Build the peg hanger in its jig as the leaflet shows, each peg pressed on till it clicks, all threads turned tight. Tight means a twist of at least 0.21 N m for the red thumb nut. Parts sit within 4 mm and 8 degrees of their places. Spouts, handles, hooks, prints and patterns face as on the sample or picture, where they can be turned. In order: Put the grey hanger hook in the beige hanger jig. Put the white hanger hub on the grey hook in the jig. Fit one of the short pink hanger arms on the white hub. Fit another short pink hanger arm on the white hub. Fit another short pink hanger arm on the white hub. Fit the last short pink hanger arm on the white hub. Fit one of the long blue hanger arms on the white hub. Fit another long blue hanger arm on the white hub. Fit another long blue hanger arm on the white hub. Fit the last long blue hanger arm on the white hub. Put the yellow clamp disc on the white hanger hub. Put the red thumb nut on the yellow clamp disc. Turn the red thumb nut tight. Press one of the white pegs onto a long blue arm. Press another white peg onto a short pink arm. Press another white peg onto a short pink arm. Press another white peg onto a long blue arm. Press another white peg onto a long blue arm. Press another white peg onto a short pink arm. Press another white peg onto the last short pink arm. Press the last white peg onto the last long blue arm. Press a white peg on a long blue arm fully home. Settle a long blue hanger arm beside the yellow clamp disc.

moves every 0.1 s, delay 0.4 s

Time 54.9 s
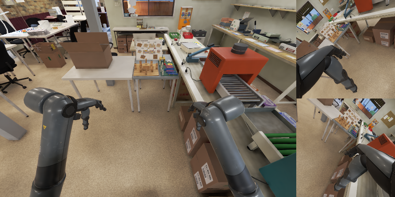C543 R559616338500600500499500600096t517487622i529602625m506607625r482607621e583620242 L436604332500600500466500406096t517513622i529394623m506393625r482393621e419621246 E500543

B574500499
B574500499
B576500499
B577500500
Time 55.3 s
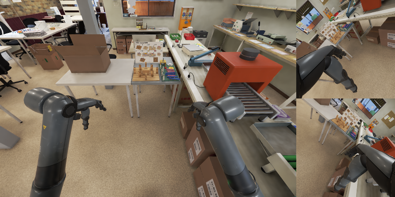C543 R559616338500600500499500600096t517487622i529602625m506607625r482607621e583620241 L436604332500600500466500406096t517513622i529394623m506393625r482393621e419621246 E500543

B577500500
B577500500
B577500500
B578500500
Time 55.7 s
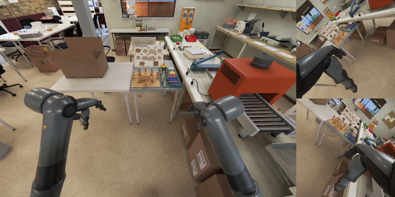C543 R559616338500600500499500600096t517487622i529602625m506607625r482607621e583620241 L436604332500600500466500406096t517513622i529394623m506393625r482393621e419621246 E500543

B578500499
B578500499
B577500499
B576500500
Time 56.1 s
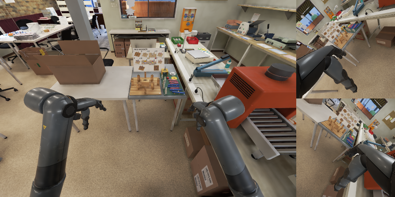C543 R559616338500600500499500600096t517487622i529602625m506607625r482607621e583620241 L436604332500600500466500406096t517513622i529394623m506393625r482393621e419621246 E500543

B575500500
B574500500
B573500500
B572500499
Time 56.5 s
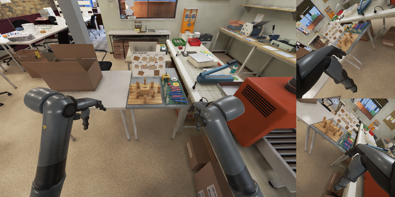C543 R559616338500600500499500600096t517487622i529602625m506607625r482607621e583620245 L436605332500600500466500406096t517513622i529394623m506393625r482393621e419621249 E500543

B571500499
B569500499
B568500500
B566500500
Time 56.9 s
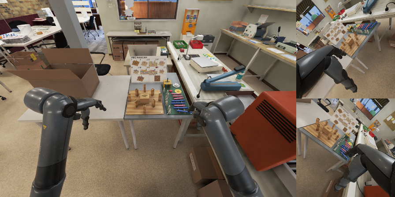C543 R559616338500600500499500600096t517487622i529602625m506607625r482607621e583620241 L436604332500600500466500406096t517513622i529394623m506393625r482393621e419621246 E500543

B563500500
B562500500
B560500500
B557500500
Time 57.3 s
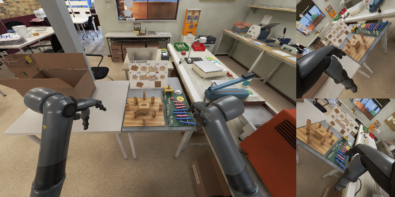C543 R559616338500600500499500600096t517487622i529602625m506607625r482607621e583620242 L436604332500600500466500406096t517513622i529394623m506393625r482393621e419621246 E500543

B554500499
B552500499
B549500500
B546500500
